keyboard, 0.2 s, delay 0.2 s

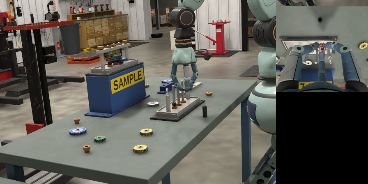R 150 328 1386, 0 100 -1, -86 -1 -50, 19, tips 0 -17 146, 16 10 145, -15 8 146. Base. Camera 438, -2 23 97, 100 8 0

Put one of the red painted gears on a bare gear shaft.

> a12 r8 w27 x14
